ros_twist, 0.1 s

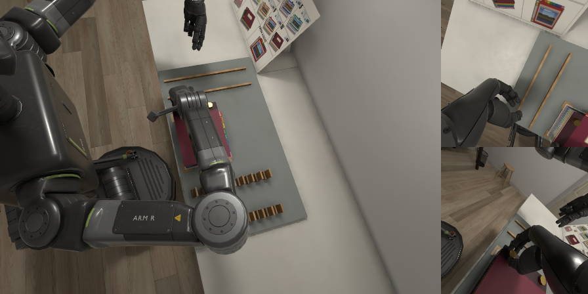R 382 22 882, 0 -1 -100, 6 100 -1, 10, tips 14 34 124, 24 58 126, 6 60 125, -10 41 58, -21 40 52. L 519 200 948, -44 -59 -67, -42 -53 74, 15, tips 15 -32 125, 24 -62 126, 6 -62 126, -10 -41 66, -21 -40 59. Base. Camera 292 -347 1592, 22 25 -94, 90 -42 9

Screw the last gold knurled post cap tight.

right_twist: {linear: {x: -0.005, y: 0.002, z: -0.003}, angular: {x: -0.02, y: 0.02, z: -1.14}}
right_gripper: {position: 0.000}
right_thumb: {thumb_x: -0.002, thumb_y: -0.021, thumb_z: 0.010}
right_index: {index_x: 0.002, index_y: 0.009, index_z: 0.001}
right_middle: {middle_x: 0.001, middle_y: 0.009, middle_z: 0.005}
right_ring: {ring_x: 0.000, ring_y: 0.000, ring_z: 0.000}
right_little: {little_x: 0.000, little_y: 0.000, little_z: 0.000}
left_twist: {linear: {x: 0.002, y: 0.003, z: -0.002}, angular: {x: 0.00, y: 0.00, z: 0.00}}
left_gripper: {position: 0.014}
left_thumb: {thumb_x: 0.000, thumb_y: 0.000, thumb_z: 0.000}
left_index: {index_x: 0.000, index_y: 0.000, index_z: 0.000}
left_middle: {middle_x: 0.000, middle_y: 0.000, middle_z: 0.000}
left_ring: {ring_x: 0.000, ring_y: 0.000, ring_z: 0.000}
left_little: {little_x: 0.000, little_y: 0.000, little_z: 0.000}
cmd_vel: {linear: {x: 0.000, y: 0.000}, angular: {z: 0.00}}
